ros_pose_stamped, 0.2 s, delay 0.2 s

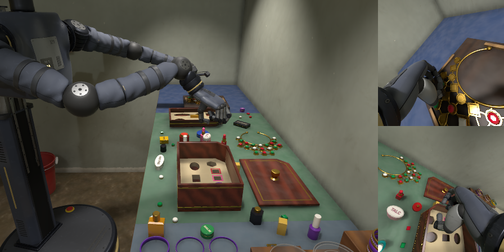R 710 12 935, 5 1 -100, 100 0 5, 16, tips 17 25 106, 17 68 108, 6 44 74, -10 40 66, -21 39 60. L 511 735 809, 2 6 -100, -8 -99 -6, 0, tips 17 -40 105, 20 -50 106, 7 -44 66, -10 -40 59, -21 -40 53. Base. Camera 803 -834 1290, -19 90 -39, 98 22 2
right_pose: {position: {x: 0.7098, y: 0.0118, z: 0.9346}, orientation: {x: 0.705, y: 0.709, z: 0.021, w: 0.016}}
right_gripper: {position: 0.0155}
right_thumb: {thumb_x: 0.0170, thumb_y: 0.0255, thumb_z: 0.1064}
right_index: {index_x: 0.0172, index_y: 0.0683, index_z: 0.1076}
right_middle: {middle_x: 0.0064, middle_y: 0.0436, middle_z: 0.0739}
right_ring: {ring_x: -0.0096, ring_y: 0.0401, ring_z: 0.0664}
right_little: {little_x: -0.0212, little_y: 0.0386, little_z: 0.0595}
left_pose: {position: {x: 0.5110, y: 0.7346, z: 0.8091}, orientation: {x: -0.999, y: 0.041, z: -0.008, w: 0.029}}
left_gripper: {position: 0.0000}
left_thumb: {thumb_x: 0.0166, thumb_y: -0.0399, thumb_z: 0.1051}
left_index: {index_x: 0.0196, index_y: -0.0496, index_z: 0.1065}
left_middle: {middle_x: 0.0066, middle_y: -0.0439, middle_z: 0.0664}
left_ring: {ring_x: -0.0098, ring_y: -0.0403, ring_z: 0.0587}
left_little: {little_x: -0.0213, little_y: -0.0396, little_z: 0.0534}
base: {forward: 0.0000, left: 0.0000, turn_left: 0.000}

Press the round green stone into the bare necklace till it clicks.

right_pose: {position: {x: 0.7101, y: 0.0120, z: 0.9346}, orientation: {x: 0.705, y: 0.709, z: 0.020, w: 0.016}}
right_gripper: {position: 0.0157}
right_thumb: {thumb_x: 0.0169, thumb_y: 0.0253, thumb_z: 0.1064}
right_index: {index_x: 0.0173, index_y: 0.0679, index_z: 0.1074}
right_middle: {middle_x: 0.0064, middle_y: 0.0432, middle_z: 0.0736}
right_ring: {ring_x: -0.0096, ring_y: 0.0401, ring_z: 0.0665}
right_little: {little_x: -0.0210, little_y: 0.0391, little_z: 0.0592}
left_pose: {position: {x: 0.5110, y: 0.7346, z: 0.8089}, orientation: {x: -0.999, y: 0.041, z: -0.008, w: 0.029}}
left_gripper: {position: 0.0003}
left_thumb: {thumb_x: 0.0192, thumb_y: -0.0507, thumb_z: 0.0996}
left_index: {index_x: 0.0218, index_y: -0.0397, index_z: 0.1004}
left_middle: {middle_x: 0.0067, middle_y: -0.0450, middle_z: 0.0630}
left_ring: {ring_x: -0.0098, ring_y: -0.0413, ring_z: 0.0568}
left_little: {little_x: -0.0215, little_y: -0.0414, little_z: 0.0513}
base: {forward: 0.0000, left: 0.0000, turn_left: 0.001}
